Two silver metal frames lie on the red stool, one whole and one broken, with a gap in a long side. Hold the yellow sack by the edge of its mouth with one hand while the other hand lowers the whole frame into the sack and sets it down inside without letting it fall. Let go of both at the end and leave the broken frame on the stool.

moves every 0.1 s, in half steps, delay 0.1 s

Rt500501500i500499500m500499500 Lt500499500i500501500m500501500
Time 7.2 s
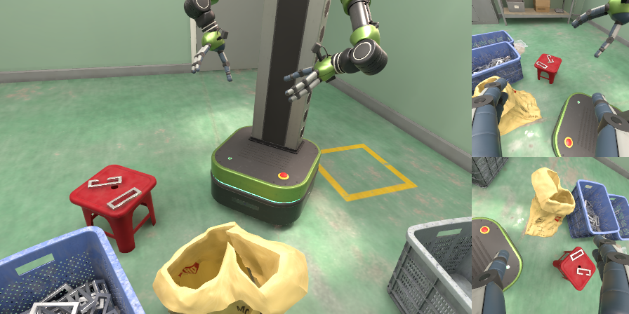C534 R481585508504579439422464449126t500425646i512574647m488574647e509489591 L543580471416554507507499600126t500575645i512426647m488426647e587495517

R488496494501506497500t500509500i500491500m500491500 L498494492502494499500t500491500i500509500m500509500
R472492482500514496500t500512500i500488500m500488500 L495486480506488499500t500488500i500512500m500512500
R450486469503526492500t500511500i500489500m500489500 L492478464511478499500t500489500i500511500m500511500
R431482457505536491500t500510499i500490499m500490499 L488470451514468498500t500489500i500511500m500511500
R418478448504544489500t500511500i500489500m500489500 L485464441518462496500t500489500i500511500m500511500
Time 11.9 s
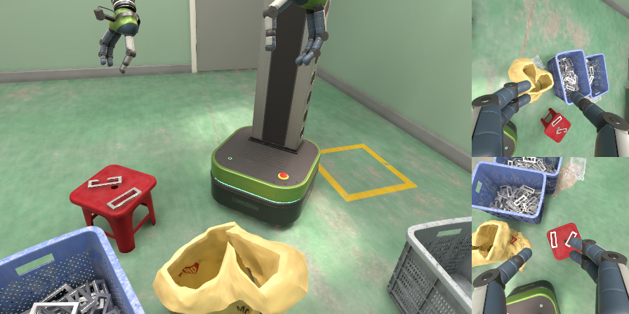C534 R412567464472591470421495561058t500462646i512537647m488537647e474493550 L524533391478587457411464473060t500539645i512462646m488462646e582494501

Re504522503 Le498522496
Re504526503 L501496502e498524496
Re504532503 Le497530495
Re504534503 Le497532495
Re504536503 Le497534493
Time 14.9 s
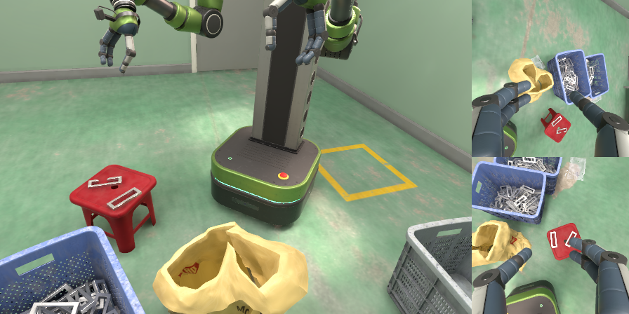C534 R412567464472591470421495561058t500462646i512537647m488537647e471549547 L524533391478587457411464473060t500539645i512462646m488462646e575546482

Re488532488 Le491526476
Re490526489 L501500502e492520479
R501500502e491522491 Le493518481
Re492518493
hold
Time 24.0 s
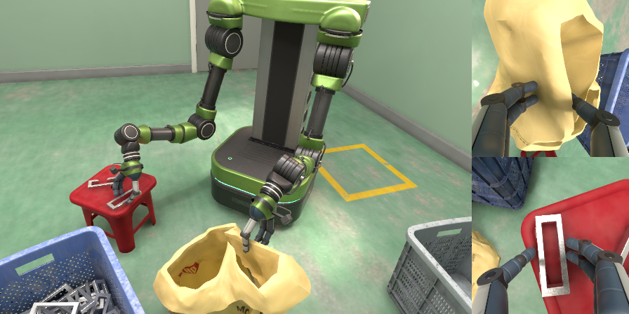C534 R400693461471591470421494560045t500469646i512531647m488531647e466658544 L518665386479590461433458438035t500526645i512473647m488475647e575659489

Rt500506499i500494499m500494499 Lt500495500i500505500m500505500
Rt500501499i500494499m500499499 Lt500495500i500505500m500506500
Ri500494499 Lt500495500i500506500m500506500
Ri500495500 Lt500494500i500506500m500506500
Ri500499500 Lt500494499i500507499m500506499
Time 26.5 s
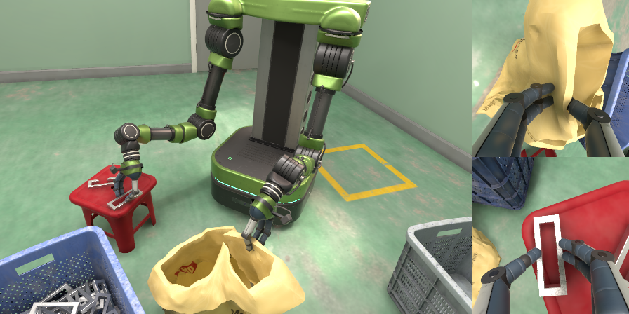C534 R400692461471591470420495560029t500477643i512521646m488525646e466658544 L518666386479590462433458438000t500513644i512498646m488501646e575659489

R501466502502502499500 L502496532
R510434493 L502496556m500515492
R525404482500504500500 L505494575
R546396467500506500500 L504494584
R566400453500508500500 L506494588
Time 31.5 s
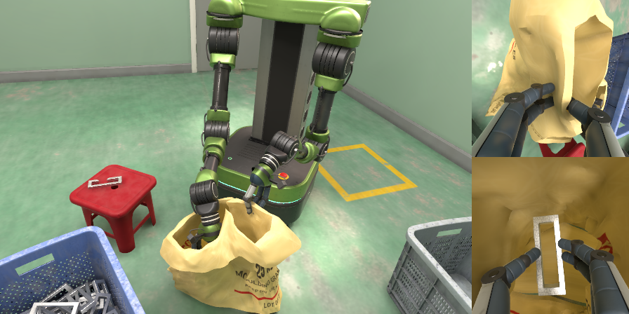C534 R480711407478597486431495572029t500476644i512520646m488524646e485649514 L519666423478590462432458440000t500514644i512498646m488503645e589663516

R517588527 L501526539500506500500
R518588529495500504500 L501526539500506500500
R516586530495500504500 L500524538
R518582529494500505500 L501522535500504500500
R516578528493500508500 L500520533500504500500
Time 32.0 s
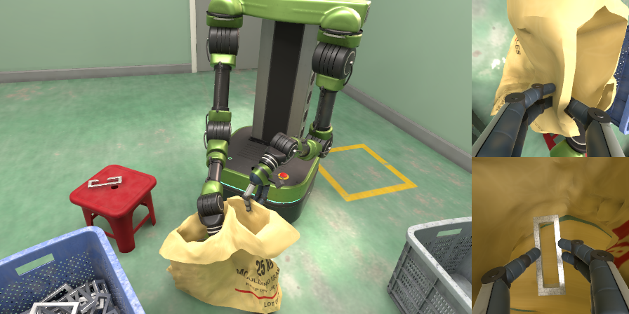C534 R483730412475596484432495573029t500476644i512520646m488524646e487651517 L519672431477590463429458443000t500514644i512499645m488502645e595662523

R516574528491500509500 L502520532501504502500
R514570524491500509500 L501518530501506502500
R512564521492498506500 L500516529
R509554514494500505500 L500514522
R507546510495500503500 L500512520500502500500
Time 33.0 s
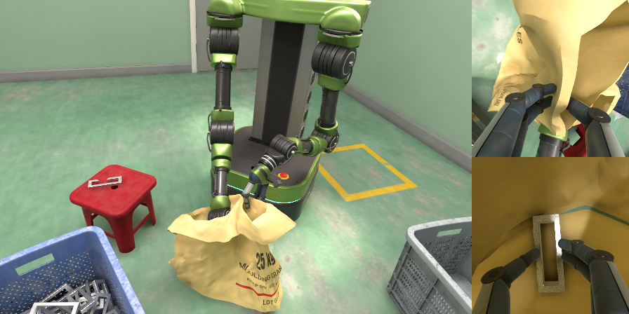C534 R487753418468592477432495573028t500476644i512520646m488524646e490647511 L519679440476590464427458446000t500514644i512501644m488501646e603660530

hold
hold
hold
R500498500500500500500
hold
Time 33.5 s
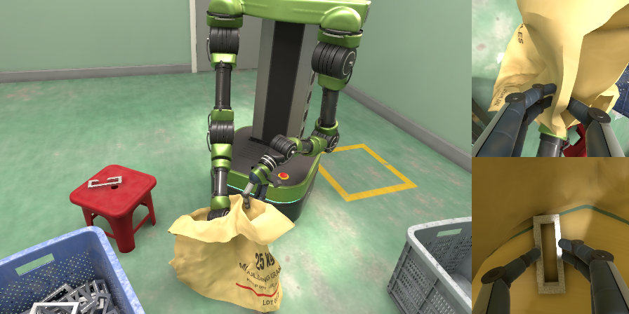C534 R487753418469592476432496573028t500477644i512520646m488524646e490647511 L519679441476590464427458446000t500514644i512501644m488501646e603660530

hold
hold
R500498500500500500500
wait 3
Rt500520493i500483494m500484495
Rt500516494i500486495m500487496
Rt500504499i500498499m500497499
Rt500492501i500510500m500507500
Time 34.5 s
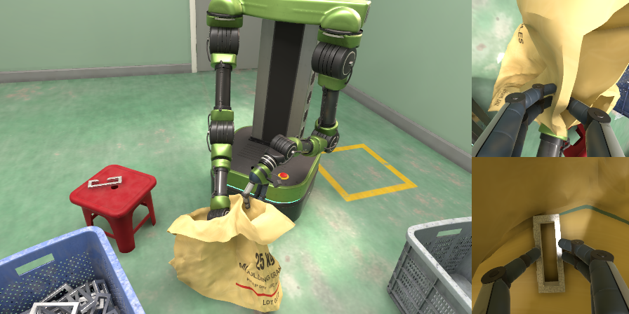C534 R487753418469592477432496573029t500477644i512520646m488524646e490647511 L519679441475590464427458446000t500514644i512501644m488501646e603660530

Rt500488502i500514501m500510501
Rt500485502i500515500m500511500
Rt500491501i500508500m500506500
Rt500497500m500502500
hold
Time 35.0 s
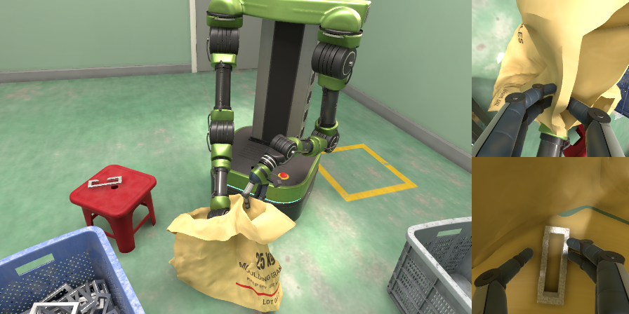C534 R487753418469592477432496573054t500464646i512534646m488535646e490647511 L519679441475590464427458446000t500514644i512501644m488501646e603660530

R500484500t500501500 L499494494
R499462503 L500486482
R493430494504498498500 L501476469500496500500
R481400483510500493500 L500468458500494500500
R474378468513500490500 L498464450500492500500
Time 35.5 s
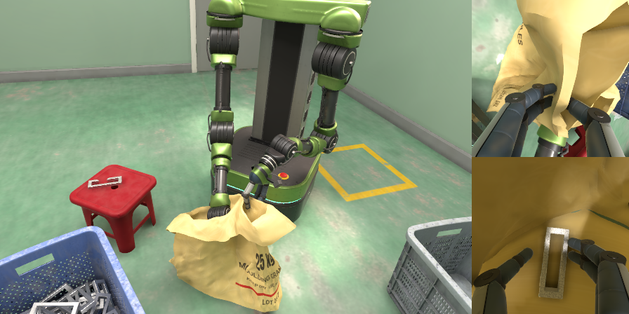C534 R487748418470592477432496573053t500464645i512535646m488535646e490651517 L519677438476590464427458445000t500514644i512501644m488501646e601660529

R471368463515500489500 L498462445500492500500
R472364460511500490500 L500462445500492500500
R474362459508500494500 L500460445500492500500
R478362462505500496500 L500460445499492498500
R479360466503500496500 L499458443497492499500
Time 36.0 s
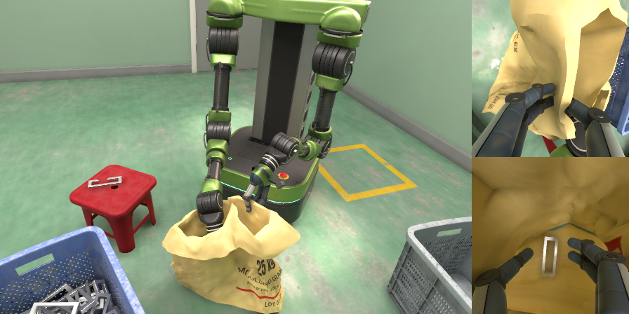C534 R482723411476596485431494572053t500465645i512535646m488534646e486650517 L519670427477590463431459441000t500514644i512499645m488502645e592662520

R483360473 L499464452
R489360481 L500476467498496501500
R494358487499500503500 L499486485
R496358491
R497358493497500504500
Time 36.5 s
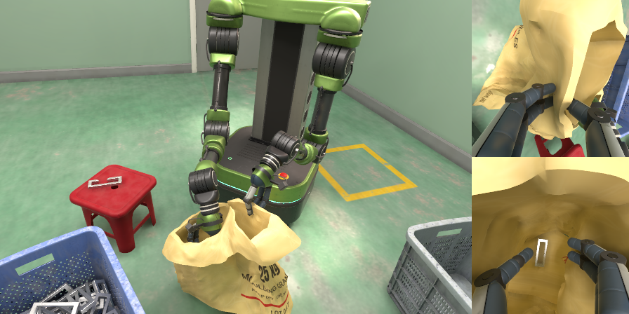C534 R479694405477596485431495572053t500465645i512535646m488534646e485648512 L519664418479590462433458439000t500514644i512500645m488502645e586663512

R497358495497500504500 L500496500
R496358497497500504500 L496498486498498501500
R495358498495500504500t500499500i500501500m500501500 L492498464498496501500
R477370511494498507500t500496500i500503500m500504500 L485500441500494500500
R453386531493494508500 L481502423500494500500
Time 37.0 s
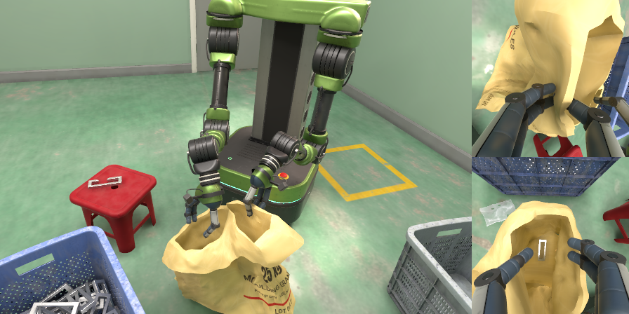C534 R478665404475595483431494572053t500464645i512535646m488534646e485643506 L519664416479590461433458438000t500514644i512500645m488502645e585663511

R426416553491488509500 L479502413500492500500
R407444570489484510500t500499500 L478502406498492501500
R396466580489484510500i500501500 L477502405498492501500
R391476583490482511500 L477502405498492501500
R401482576490484511500 L479502413498492501500
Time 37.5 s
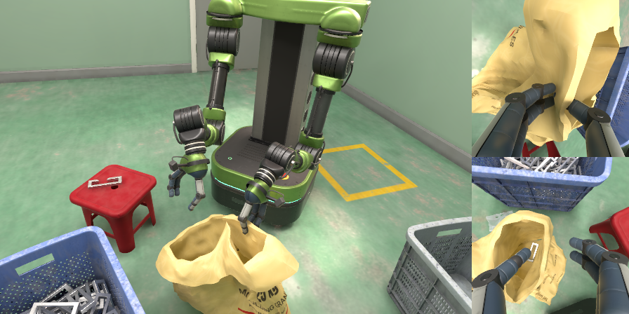C534 R463648414471592474426495567059t500461645i512537646m488538646e479645510 L515665398481590461437458435000t500514644i512500645m488502645e577661497

R417486564491486509500 L482502424498492501500
R445490544 L488500446t500486493i500508494m500509494
R469494523497496504500 Lt500500499i500491500m500490500
Lt500516501i500479501m500477501
L499498498t500521502i500473502m500472502
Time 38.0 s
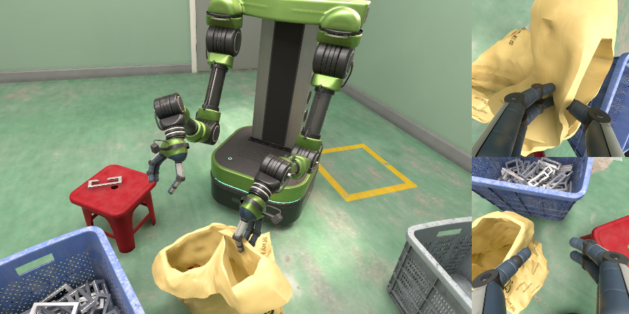C534 R448645425469589466420495560060t500461645i512538646m488538646e473650518 L511665384483590460439458432000t500513643i512498645m488500645e571657486

Lt500522502i500478502m500474501
R501498502 Lt500511501i500483501m500474499
Lt500503500i500491500m500480498
Lm500485498
Lm500493499
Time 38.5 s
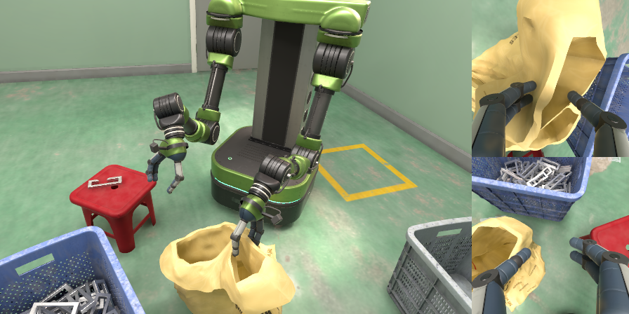C534 R447645426468589466420494560060t500461645i512538646m488538646e473650518 L511665383483590460440458432053t500536646i512469647m488462646e571657486

Lt500499500m500501501
Lm500509502
Lm500510502
Lm500509501
Lm500507500
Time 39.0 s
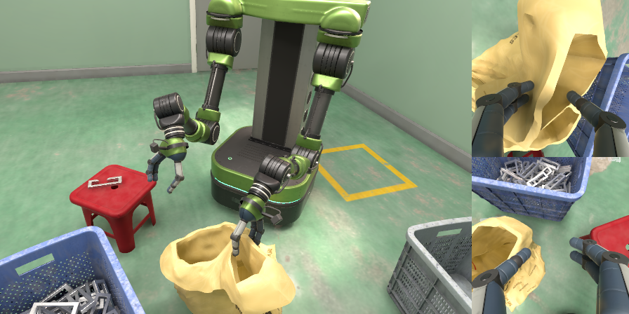C534 R447645426468589466420494560060t500461645i512538646m488538646e473650518 L511665384483590459440458432053t500534645i512467647m488462646e571657486

L500486500m500505500
L500466500m500504500
L500444500
L503428501
L512420501
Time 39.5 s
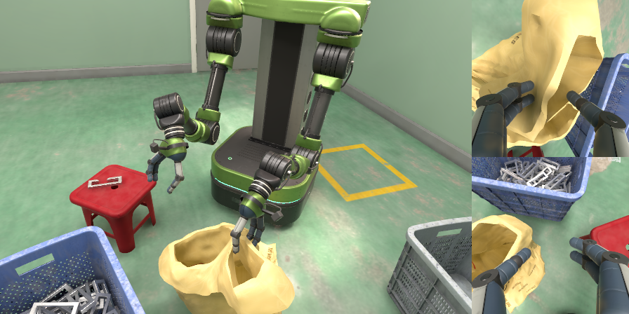C534 R447645426468589466420494560060t500461645i512538646m488538646e473650518 L511661383483590459440458432050t500534645i512467647m488468647e570657485

L522414500
L540416501m500500499
L556416502m500499500
L563428503m500498500
L556442502
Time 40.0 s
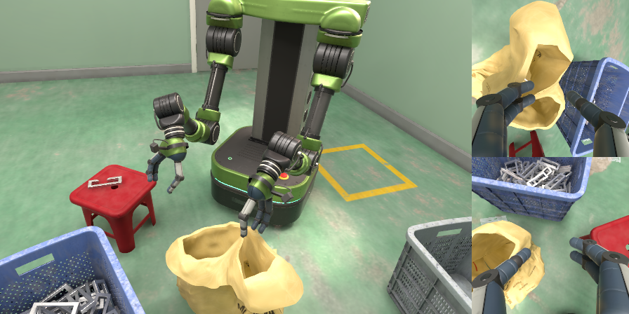C534 R447645426468589466420494560060t500461645i512538646m488538646e473650518 L517644384483590459440458432049t500534645i512467647m488469646e569654479

L538462502
L521478501
hold
hold
hold
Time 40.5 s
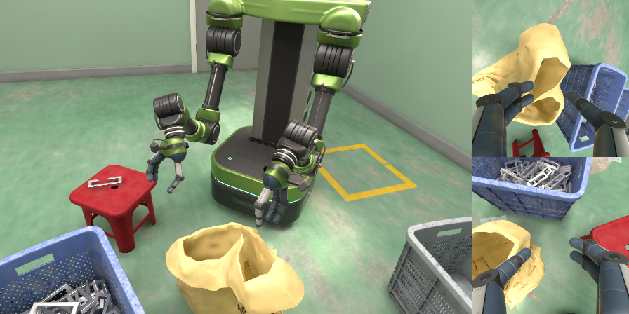C534 R447645426468589466420494560060t500461645i512538646m488538646e473650518 L524637384483590459440458432050t500534645i512467647m488468647e570653476

hold
hold
hold
hold
hold
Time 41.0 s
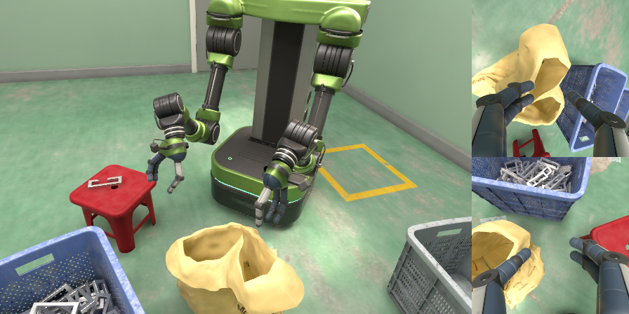C534 R447645426468589466420494560060t500461645i512538646m488538646e473650518 L524637384483590459440458432050t500534645i512467647m488468647e570653476

hold
hold
hold
hold
hold
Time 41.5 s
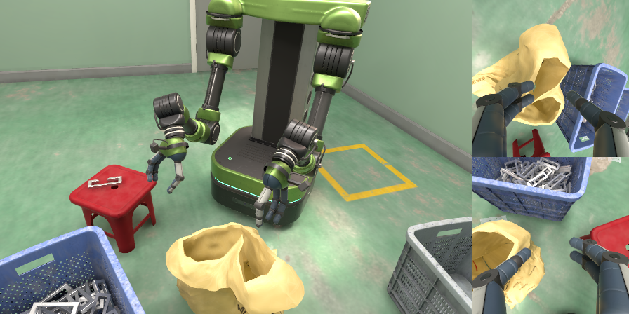C534 R447645426468589466420494560060t500461645i512538646m488538646e473650518 L524637384483590459440458432050t500534645i512467647m488468647e570653476

done
